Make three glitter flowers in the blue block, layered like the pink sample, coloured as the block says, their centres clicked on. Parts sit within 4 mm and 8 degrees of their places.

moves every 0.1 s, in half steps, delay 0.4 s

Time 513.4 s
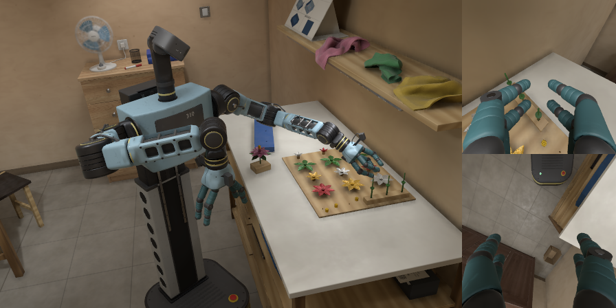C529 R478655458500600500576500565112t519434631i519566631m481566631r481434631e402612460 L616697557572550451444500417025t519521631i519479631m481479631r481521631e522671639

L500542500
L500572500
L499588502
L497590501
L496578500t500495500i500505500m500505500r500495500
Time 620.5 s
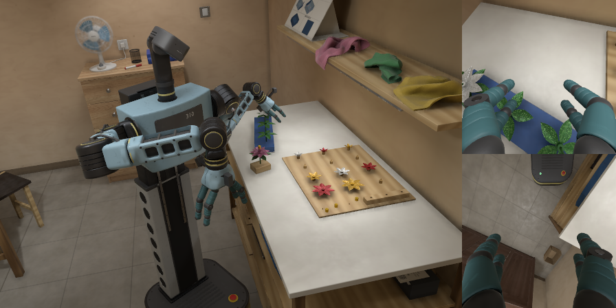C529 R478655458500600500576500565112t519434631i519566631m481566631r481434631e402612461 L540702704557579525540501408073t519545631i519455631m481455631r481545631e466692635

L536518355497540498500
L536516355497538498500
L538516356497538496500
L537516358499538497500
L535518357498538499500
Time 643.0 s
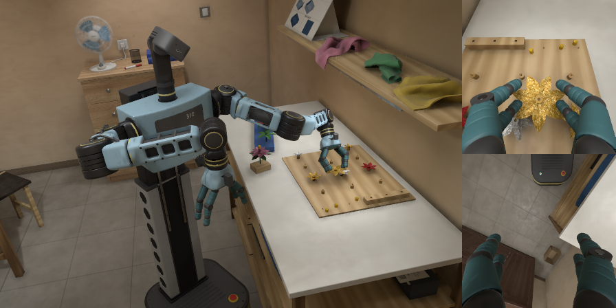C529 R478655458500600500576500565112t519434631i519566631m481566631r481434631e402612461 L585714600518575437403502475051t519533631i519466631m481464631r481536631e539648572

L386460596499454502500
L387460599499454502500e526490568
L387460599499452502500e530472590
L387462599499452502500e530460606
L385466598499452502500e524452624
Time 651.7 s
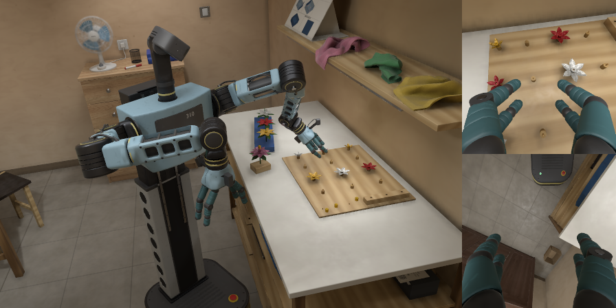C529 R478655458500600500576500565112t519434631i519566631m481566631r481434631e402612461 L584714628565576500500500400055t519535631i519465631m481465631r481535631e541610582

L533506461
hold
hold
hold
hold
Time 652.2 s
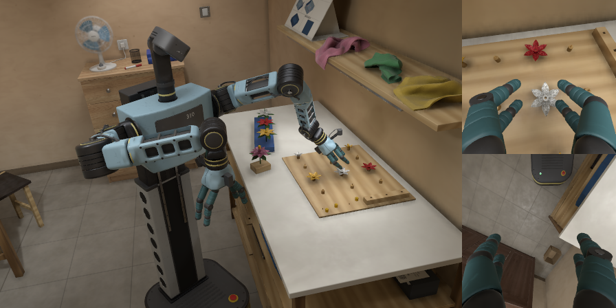C529 R478655458500600500576500565112t519434631i519566631m481566631r481434631e402612461 L600717610564577501501500400055t519535631i519465631m481465631r481535631e539611576

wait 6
L497512501500498500500
L499526502
L499536502
L500538500
L497530501
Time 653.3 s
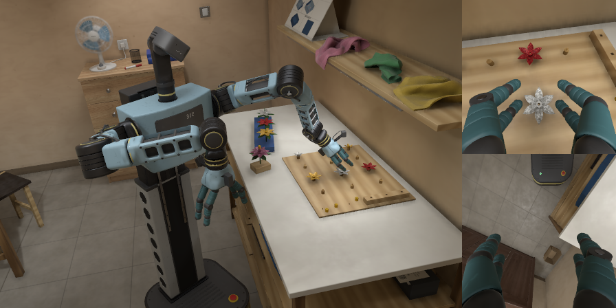C529 R478655458500600500576500565112t519434631i519566631m481566631r481434631e402612461 L602718608564576501501500400055t519535631i519465631m481465631r481535631e539612576

L497520501t500494500i500506500m500506500r500494500
L497510501t500488500i500512500m500512500r500488500
L498504499t500499500i500502500m500502500r500498500
Lt500498499i500505499m500505499r500495499
L497500501t500498499m500502499r500497499
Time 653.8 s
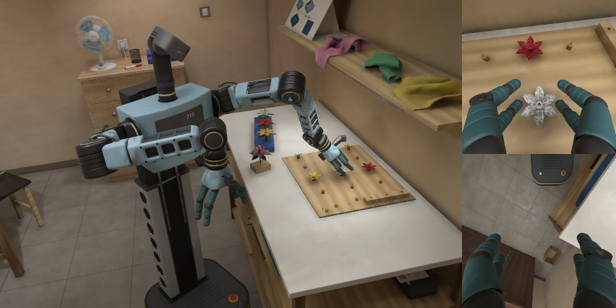C529 R478655458500600500576500565112t519434631i519566631m481566631r481434631e402612461 L602724609564577501502500400054t519535631i519465631m481465631r481535631e541618575

Lt500495499i500505499m500505499r500494499
Lt500497500r500495499
Lm500504500
L497496501
L497488501i500501500
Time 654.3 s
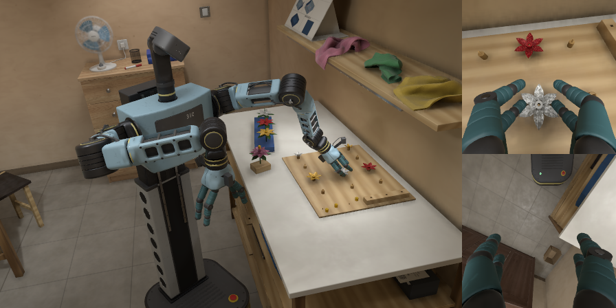C529 R478655458500600500576500565112t519434631i519566631m481566631r481434631e402612461 L602725609564576501502500400038t519527630i519473631m481471631r481529631e541619575

L497480501
L497472501
L498470499
L497476501
hold
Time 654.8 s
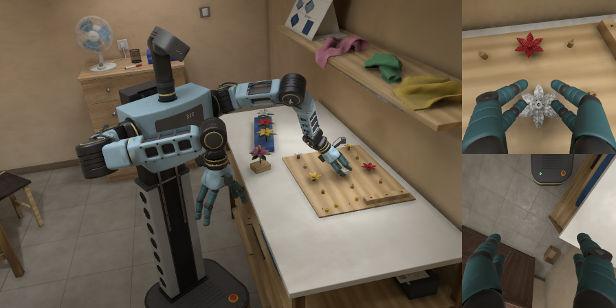C529 R478655458500600500576500565112t519434631i519566631m481566631r481434631e402612461 L602725609564577501502500400033t519525630i519476630m481471631r481528631e541618575

hold
hold
hold
hold
hold
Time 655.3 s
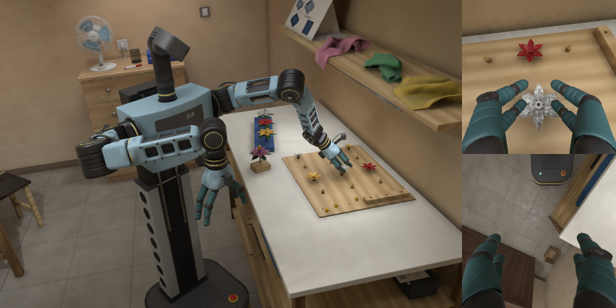C529 R478655458500600500576500565112t519434631i519566631m481566631r481434631e402612461 L602721609564576501502500400033t519525630i519476630m481471631r481528631e540615575

L496496503498498499500
L485494522498496499500e504492514
L471488543497492501500
L451484575500488500500
L437478600500482500500
L428476616500480500500
L425474621500478500500e510484552
L423474624500478500500e511488554
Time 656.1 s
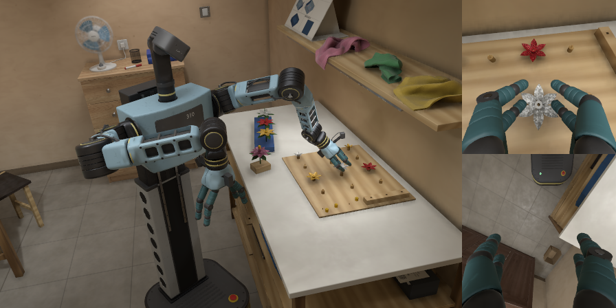C529 R478655458500600500576500565112t519434631i519566631m481566631r481434631e402612461 L600720611565576502504500400033t519525630i519476630m481471631r481528631e540613577

L422476626500478500500e512492557
L420476625500478500500e512500557
L421474623500478500500e511502559
L421474623500478500500e510506560
L421474623500478500500e509510562
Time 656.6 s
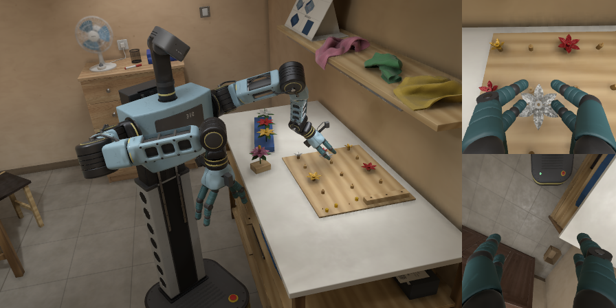C529 R478655458500600500576500565112t519434631i519566631m481566631r481434631e402612461 L586715635564576511518499402033t519525630i519476630m481471631r481528631e542610587

L420474625502478501500e507514566
L422474626502478501500
L423474624502478501500
L421474623501478498500
L421474623501478498500
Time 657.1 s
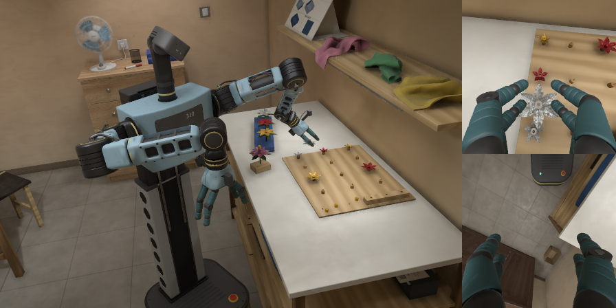C529 R478655458500600500576500565112t519434631i519566631m481566631r481434631e402612461 L573711657561577519530499405033t519525630i519476630m481471631r481528631e544611597

L420474625501478498500
L420474625502478501500
L420474625502478501500
L420474622502478501500
L420476622500478500500
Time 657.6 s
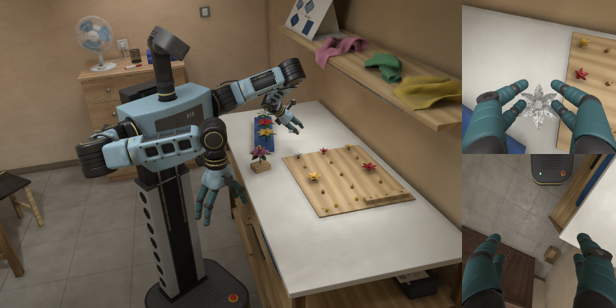C529 R478655458500600500576500565112t519434631i519566631m481566631r481434631e402612461 L556705684558577528545499411033t519525630i519476630m481471631r481528631e544616614

L420478622501478498500
L420482625503478499500
L420490625503476499500
L420498625502476501500
L421502623502478501500
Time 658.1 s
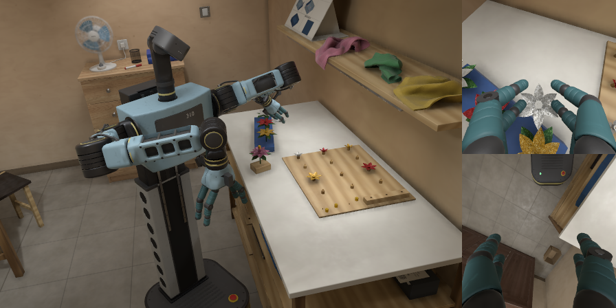C529 R478655458500600500576500565112t519434631i519566631m481566631r481434631e402612461 L541701709553577536557499418033t519525630i519476630m481471631r481528631e541624630

L425504616503478499500
L437504595503482499500
L452502569503486499500
L470502541
hold
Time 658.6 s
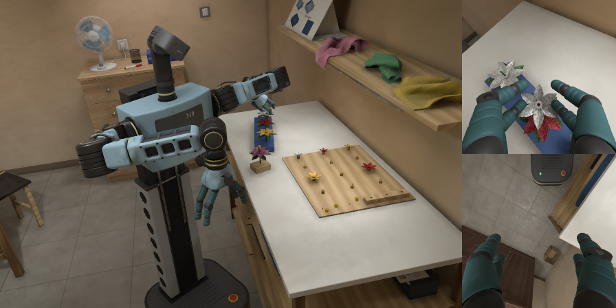C529 R478655458500600500576500565112t519434631i519566631m481566631r481434631e402612461 L526700733546577543569499427033t519525630i519476630m481471631r481528631e531633647

hold
L499498502
hold
hold
hold
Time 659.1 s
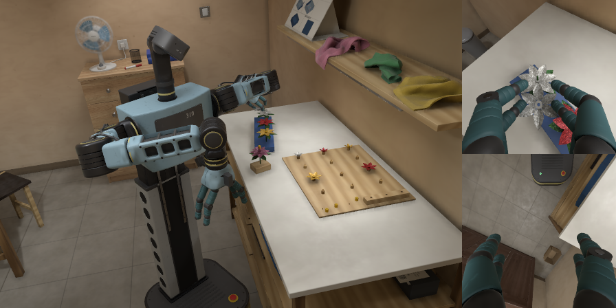C529 R478655458500600500576500565112t519434631i519566631m481566631r481434631e402612461 L519700745543577547574500433033t519525630i519476630m481471631r481528631e525636652

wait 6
L508500514
L521500528
L535500543
L541500553
L540500548
L530500537
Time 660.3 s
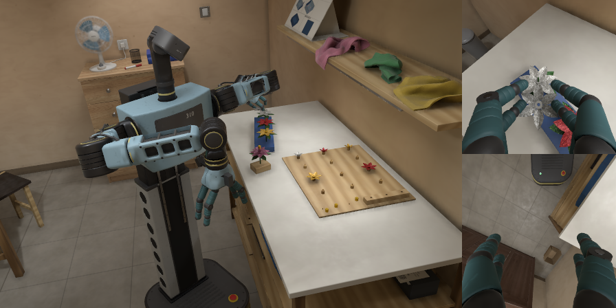C529 R478655458500600500576500565112t519434631i519566631m481566631r481434631e402612461 L520700746543577547574500433033t519525630i519476630m481471631r481528631e524636653

L517500523
L508500511
L502502505
L499504502
L497508501
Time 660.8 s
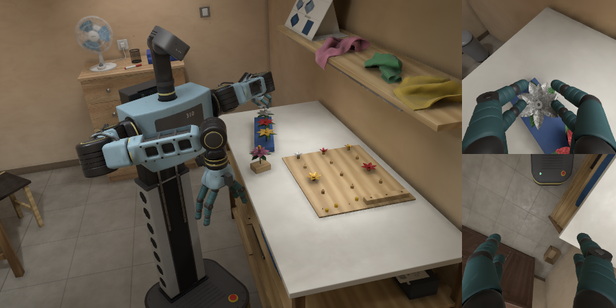C529 R478655458500600500576500565112t519434631i519566631m481566631r481434631e402612461 L527701755543577547574500433033t519525630i519476630m481471631r481528631e519639657

L497510501
L497512501
L498514499
L498522499
L498528499
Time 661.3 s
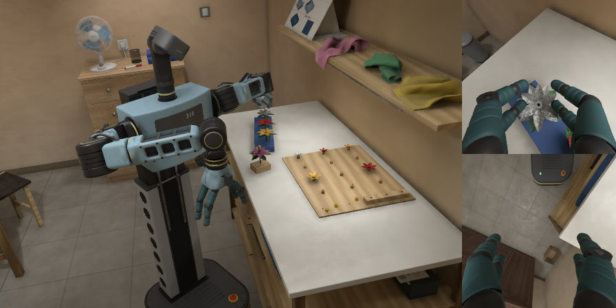C529 R478655458500600500576500565112t519434631i519566631m481566631r481434631e402612461 L528702755543577548574500433033t519525630i519476630m481471631r481528631e518639657

L498528499
L498522499
hold
hold
hold
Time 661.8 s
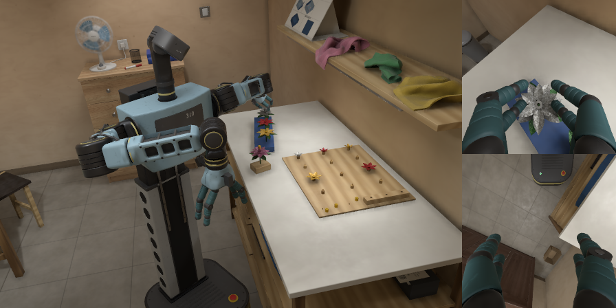C529 R478655458500600500576500565112t519434631i519566631m481566631r481434631e402612461 L528707755543577547574500433033t519525630i519476630m481471631r481528631e517641658

hold
hold
hold
L498502499
hold
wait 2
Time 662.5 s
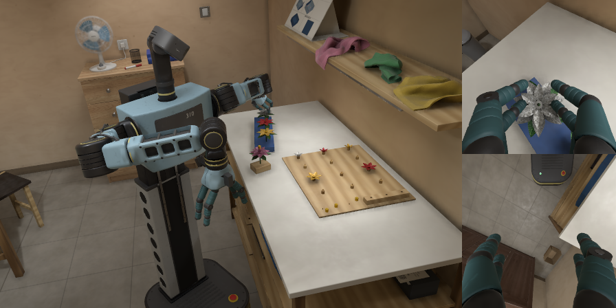C529 R478655458500600500576500565112t519434631i519566631m481566631r481434631e402612461 L528708755543577548574500433033t519525630i519476630m481471631r481528631e517641658

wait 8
L497500501
L497498501t500502500i500497500m500501499r500499500
L497494501t500506501i500493501m500497500r500504500
L500488500t500508501i500490501m500495500r500506500
L506470490m500495500r500506500
L516454475500504500500i500495500
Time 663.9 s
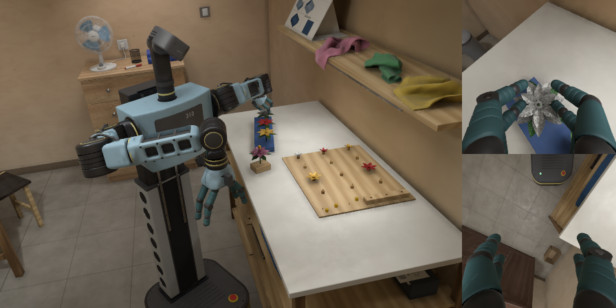C529 R478655458500600500576500565112t519434631i519566631m481566631r481434631e402612461 L528708755543577548574500433034t519526630i519476630m481471631r481528631e517641658

L538450445500510500500r500502500
L561458415500514500500t500502500i500498500r500502500
L579478393498518499500m500499500
L587496382498520499500
L589508378498522499500
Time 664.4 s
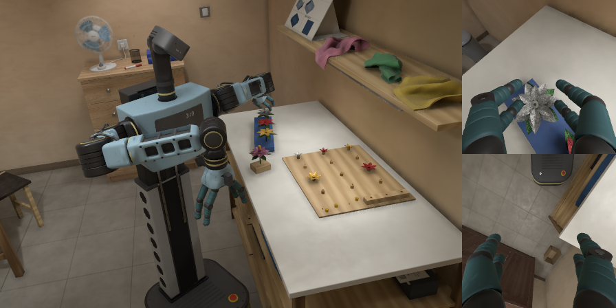C529 R478655458500600500576500565112t519434631i519566631m481566631r481434631e402612461 L530704753544577547573500432051t519533631i519467631m481466631r481534631e519640656

L590514376497522501500
L590516376497522501500
L590518376497522501500
L590518376497522501500
L590518376500522500500
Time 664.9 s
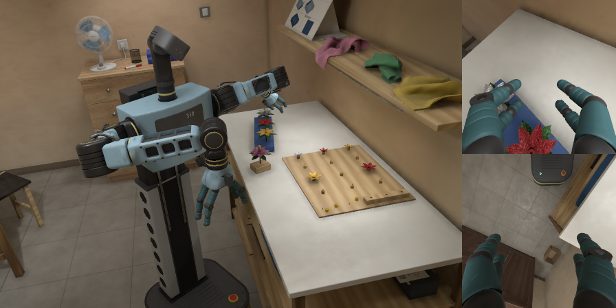C529 R478655458500600500576500565112t519434631i519566631m481566631r481434631e402612461 L545701733549576542565500424053t519535631i519465631m481465631r481535631e534630643

L590516376500522500500
L590516376498522499500
L590516376497522501500
L589516378497520501500
L589516378499520502500
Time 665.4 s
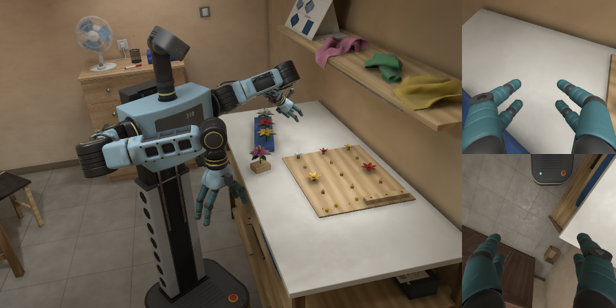C529 R478655458500600500576500565112t519434631i519566631m481566631r481434631e402612461 L565705706555576534552500415053t519535631i519465631m481465631r481535631e542620625

L589516378500520500500
L589516375500522500500
L588516377498522499500
L588516377498522499500
L589516378498522499500
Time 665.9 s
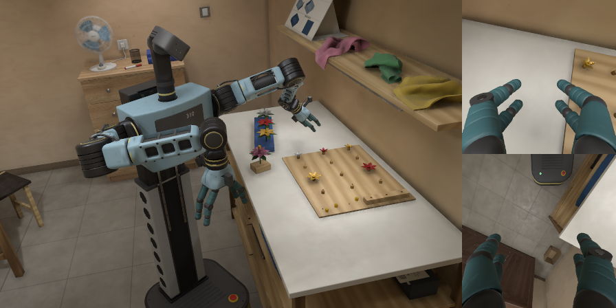C529 R478655458500600500576500565112t519434631i519566631m481566631r481434631e402612461 L584708682559576526540500408053t519535631i519465631m481465631r481535631e545615611

L589516378500522500500e499498461
L588514377498522499500
L588514377498520499500
L587514379498520499500
L588514377500520500500
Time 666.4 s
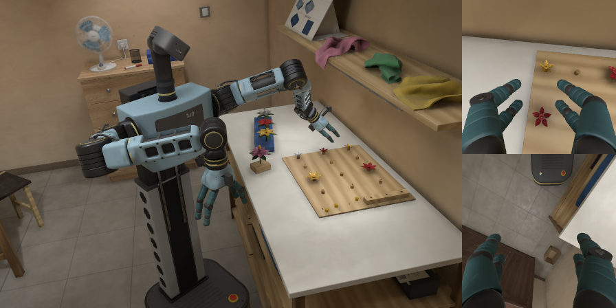C529 R478655458500600500576500565112t519434631i519566631m481566631r481434631e402612461 L600711660562576518528500404053t519535631i519465631m481465631r481535631e545614603

L588514377500520500500
L586512381500520500500
L583512386498520499500e507544476
L568508408498516499500e505546471
L549506429498514499500e503544467
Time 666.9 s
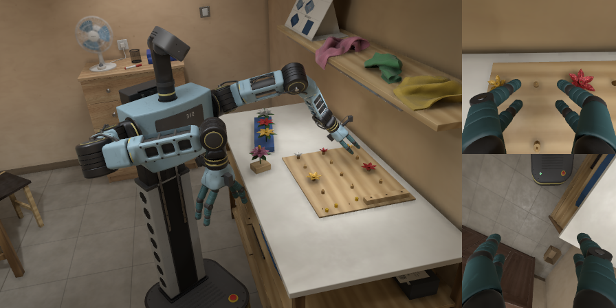C529 R478655458500600500576500565112t519434631i519566631m481566631r481434631e402612461 L620715634564577508513500401053t519535631i519465631m481465631r481535631e545617595

L526504457e503532479
L512502479e500518488
Le498508495
hold
hold
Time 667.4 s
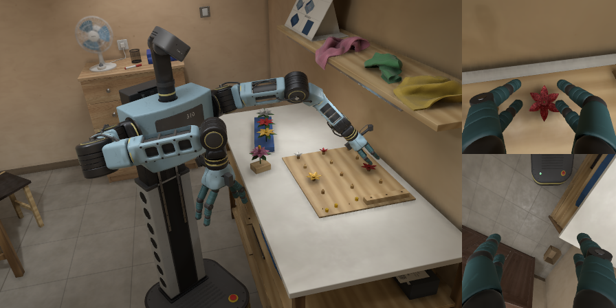C529 R478655458500600500576500565112t519434631i519566631m481566631r481434631e402612461 L633718616564577501503500400053t519535631i519465631m481465631r481535631e546624591

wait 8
L496496500
hold
hold
hold
L496512500e500520488
L493526501503500499500e499538477
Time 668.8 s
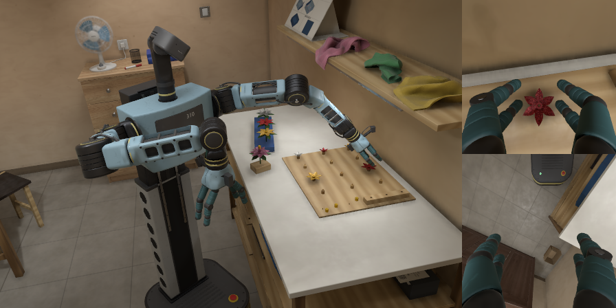C529 R478655458500600500576500565112t519434631i519566631m481566631r481434631e402612461 L634718615564577501502499400053t519535631i519465631m481465631r481535631e546625590

L493538501e500554475
L494540499e499556474
L496530500e496548479
L497518501t500494500i500506500m500506500r500494500e497538485
L496510500t500498500i500502500m500502500r500498500e498528487
Lt500497500i500504500m500504500r500496500e497518489
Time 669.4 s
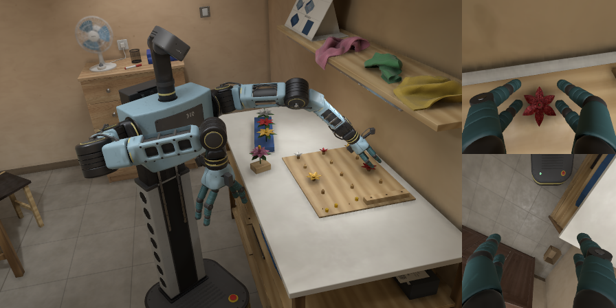C529 R478655458500600500576500565112t519434631i519566631m481566631r481434631e402612461 L633722615564577501502500400053t519535631i519465631m481465631r481535631e546631587

Lt500494500i500505500m500505500r500495500
Lt500494500
Lt500494500i500506500m500505500r500495500
Lt500496500i500506500m500501500r500501500
L497498501t500498499i500503499m500504499r500497499
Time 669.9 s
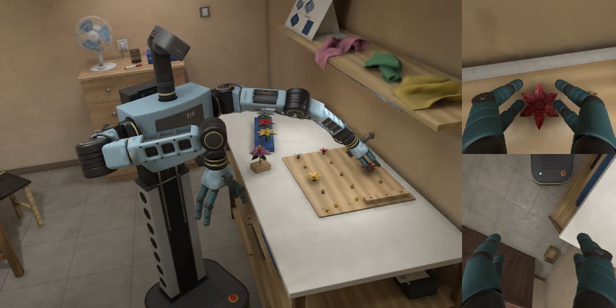C529 R478655458500600500576500565112t519434631i519566631m481566631r481434631e402612461 L633726615564577501502500400047t519531631i519469631m481469631r481532631e545636584

hold
L497488501t500498499i500503499m500505499r500494499e499504493
L497478501e494494485
L496470500i500502500e496494482
L496468500e497490485
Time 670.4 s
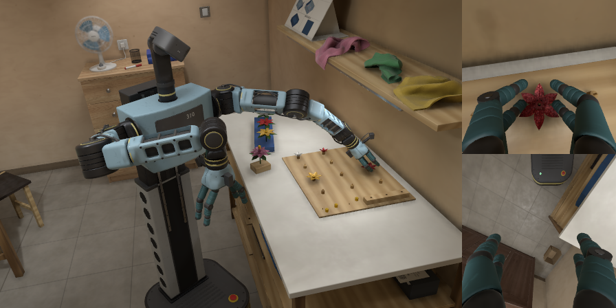C529 R478655458500600500576500565112t519434631i519566631m481566631r481434631e402612461 L633726615564577501502500400032t519524631i519476631m481472631r481530631e545636584

Le496496486
hold
L497494501
hold
L497496501
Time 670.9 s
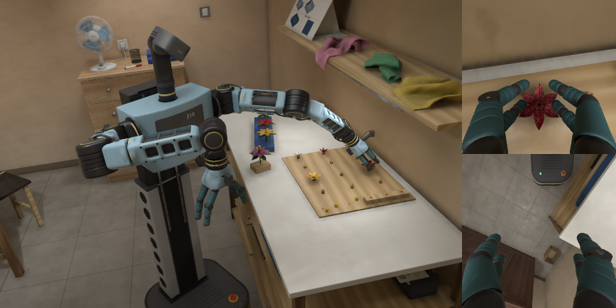C529 R478655458500600500576500565112t519434631i519566631m481566631r481434631e402612461 L633722615564577501502500400028t519522630i519478630m481472631r481528631e545635581

hold
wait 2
L477494517500496500500
L455490535497492501500
L427482560497486501500
L406478578499482502500
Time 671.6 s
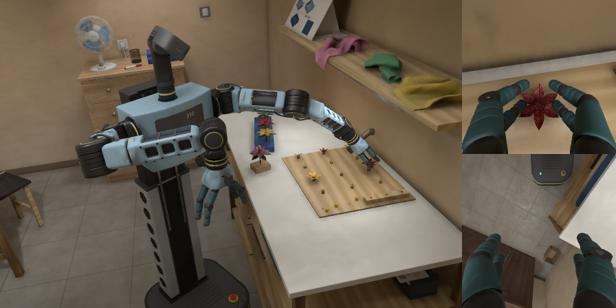C529 R478655458500600500576500565112t519434631i519566631m481566631r481434631e402611461 L633721615564577501502501400028t519522630i519478631m481472631r481528631e544635580

L392474590501478503500
L386474596502476501500e494468490
L384474600501476503500e496472495
L382474599499476502500e500480504
L382474599499476502500e501480510
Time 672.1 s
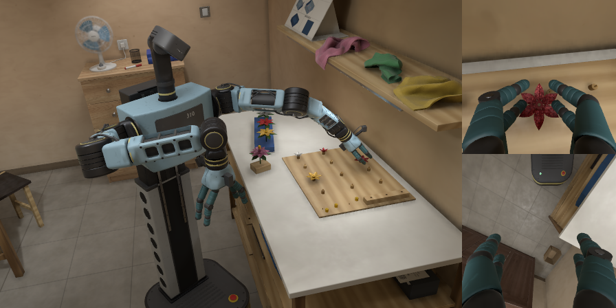C529 R478655458500600500576500565112t519434631i519566631m481566631r481434631e402611461 L622718624564577505509499400028t519522630i519478631m481472631r481528631e543630577

L382474599499476502500
L383474597501476503500
L382474599501476503500
L382474599501476503500
L382474599499476502500
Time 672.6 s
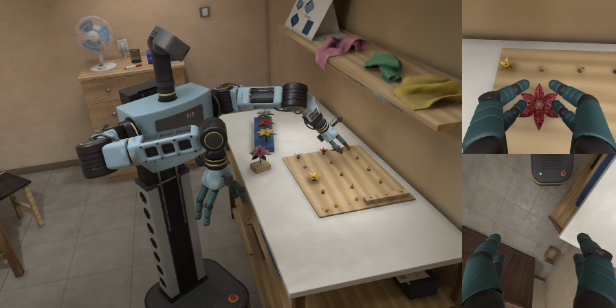C529 R478655458500600500576500565112t519434631i519566631m481566631r481434631e402612461 L600713643562577515525499403028t519522630i519478631m481472631r481528631e543626578

L383474597499476502500
L383474597499476502500
L383474597499476502500
L383474597499476502500
L383474597499478502500
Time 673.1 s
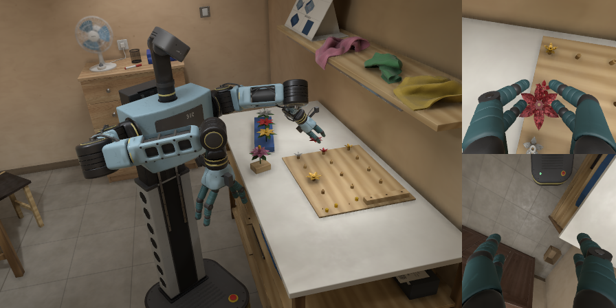C529 R478655458500600500576500565112t519434631i519566631m481566631r481434631e402612461 L578709663558578524540500408028t519522630i519478631m481472631r481528631e545625586

L383474597501478503500
L383474597502476501500
L383476597502476501500
L383480597500476500500
L383486597499476502500
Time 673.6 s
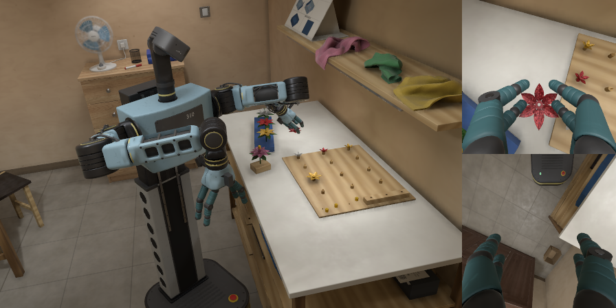C529 R478655458500600500576500565112t519434631i519566631m481566631r481434631e402612461 L555704682552579532553499415028t519522630i519478631m481472631r481528631e547628601

L383494594499476502500
L389500591499478502500
L407502576500482500500
L429502557500486500500
L456502533
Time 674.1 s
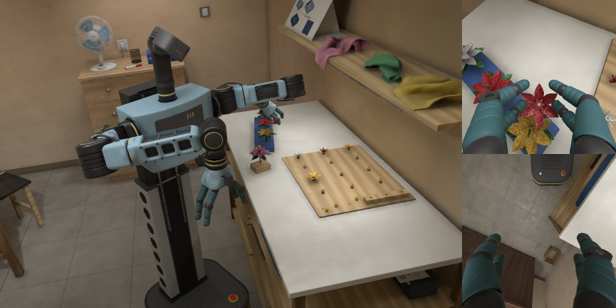C529 R478655458500600500576500565112t519434631i519566631m481566631r481434631e402612461 L535700699547579539565500424028t519522630i519478631m481472631r481528631e546630616

hold
L491500504502498501500
hold
hold
hold
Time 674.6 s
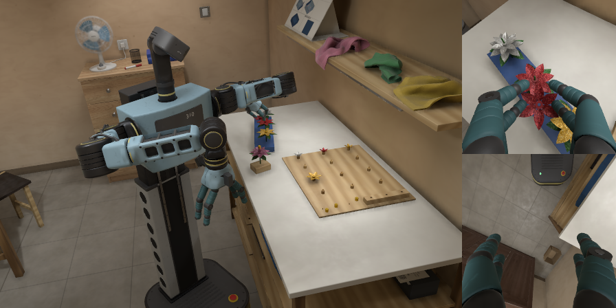C529 R478655458500600500576500565112t519434631i519566631m481566631r481434631e402612461 L518701713542580544573499432028t519522630i519478631m481472631r481528631e540633633

hold
hold
hold
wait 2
L508498514
L521500528
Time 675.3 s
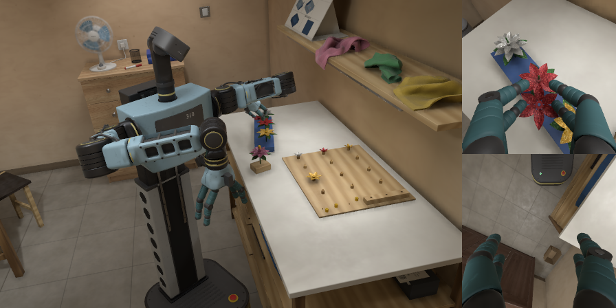C529 R478655458500600500576500565112t519434631i519566631m481566631r481434631e402612461 L517701714541580545574500433028t519522630i519478631m481472631r481528631e540633633

L536500546
L546500553
L541498549
L531498538
L517500523
L508502511
L503504504
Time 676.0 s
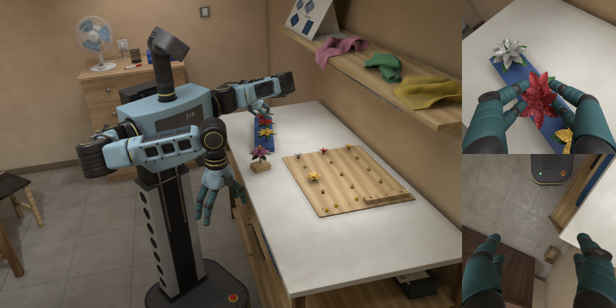C529 R478655458500600500576500565112t519434631i519566631m481566631r481434631e402612461 L522701719541580544574500433028t519522630i519478631m481472631r481528631e539633635

L499506502
L497506501
L497508501
L497512498
L497516498
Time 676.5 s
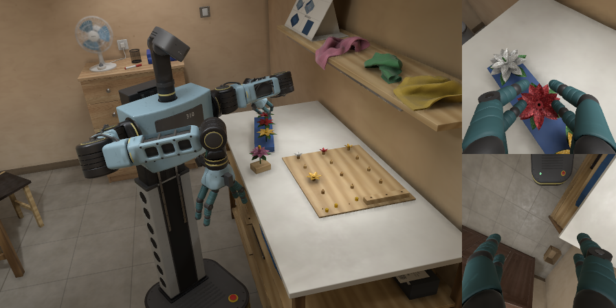C529 R478655458500600500576500565112t519434631i519566631m481566631r481434631e402612461 L526701724541580545574500433028t519522630i519478631m481472631r481528631e538633636

L496522500
L497528501
L497526501
L498522499
hold
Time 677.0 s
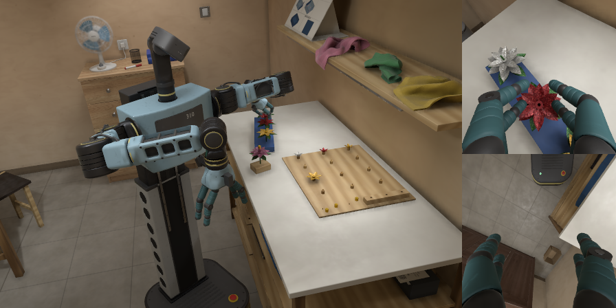C529 R478655458500600500576500565112t519434631i519566631m481566631r481434631e402612461 L526704724541580545574500432028t519522630i519478631m481472631r481528631e538634637

hold
hold
L497500501
hold
hold
